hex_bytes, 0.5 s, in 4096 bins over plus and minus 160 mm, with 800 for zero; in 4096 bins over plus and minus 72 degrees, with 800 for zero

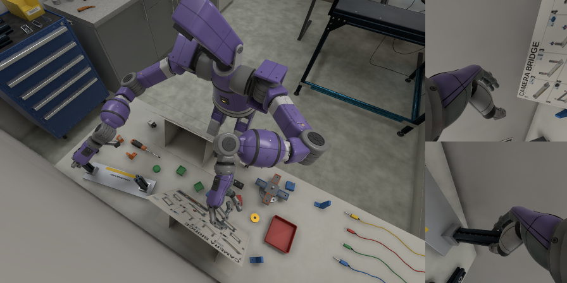R -626 906 447, -72 67 19, -31 -5 -95, 24, tips 14 28 124, 23 67 125, 6 68 125, -10 43 56. L 60 665 138, 51 65 -56, 72 4 70, 54, tips 14 -13 124, 24 -81 125, 6 -81 125, -10 -40 66. Base. Camera 1063, 1 85 52, 100 -1 0

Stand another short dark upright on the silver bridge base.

8357F8826800800800E84800800800800800800800800800800800800800800800800800800714800800800800800800800800800800800800800800800
